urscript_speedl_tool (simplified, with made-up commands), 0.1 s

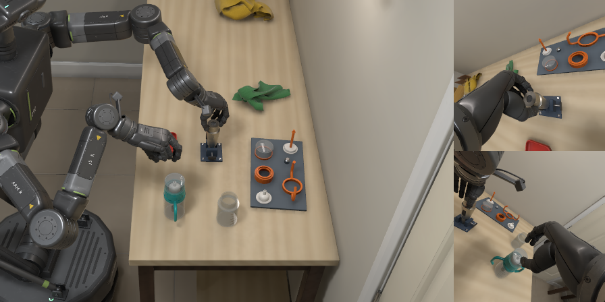R -80 1290 1187, 30 95 0, 95 -30 0, 35, tips 15 22 124, 24 72 126, 6 72 125, -10 40 66, -22 39 60. L 55 1379 1414, 0 100 1, -85 1 -53, 31, tips 15 -21 125, 21 -69 125, 4 -67 125, -12 -61 122, -28 -64 109. Base. Camera 2356, 5 73 69, 100 -7 0

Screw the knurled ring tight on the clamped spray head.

right: speedl(in_tool([0.000, 0.000, 0.000, 0.00, 0.00, 0.00]), a=5)
right: rq_move(162)
right: set_thumb([0.000, 0.000, 0.000])
right: set_index([0.000, 0.000, 0.000])
right: set_middle([0.000, 0.000, 0.000])
right: set_ring([0.000, 0.000, 0.000])
right: set_little([0.000, 0.000, 0.000])
left: speedl(in_tool([-0.005, -0.002, 0.004, -0.01, -0.01, 2.09]), a=5)
left: rq_move(219)
left: set_thumb([0.002, -0.056, -0.020])
left: set_index([0.001, 0.031, -0.009])
left: set_middle([0.000, 0.023, -0.009])
left: set_ring([0.000, 0.000, 0.000])
left: set_little([0.000, 0.000, 0.000])
set_base([0.000, 0.000, 0.00])
